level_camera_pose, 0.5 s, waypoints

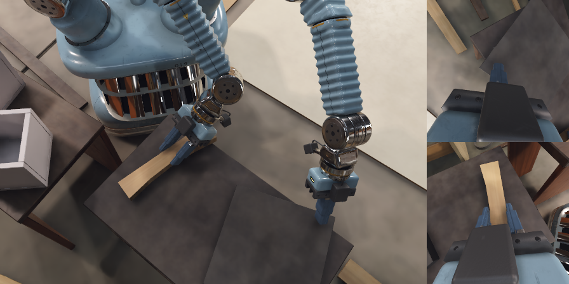R -102 881 385, -61 64 -46, -61 0 79, 37. L 247 875 226, -8 82 -57, -97 -19 -14, 0. Camera 1277, 0 90 43, 100 0 0
R474720346439564454439500579037 L562719306492582443403481486000

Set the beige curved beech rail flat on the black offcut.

R475712346439564454439500579001 L562720306492582444403481486000
